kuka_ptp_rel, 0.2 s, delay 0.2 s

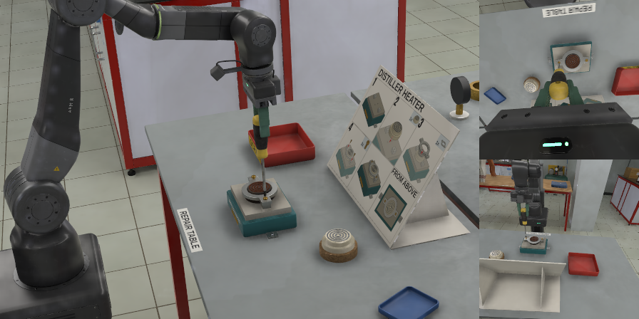R joints -10 28 75 0 77 12, 566 23 257, 2 0 -100, 2 100 0, 31. Torso joints 421. Base. Camera 162 -1527 1007, 19 87 -46, 96 -25 -7

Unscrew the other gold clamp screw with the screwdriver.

PTP_REL {A1 0.05, A2 -0.23, A3 0.33, A4 -0.22, A5 -0.13, A6 24.20}
GRIP(0.0)
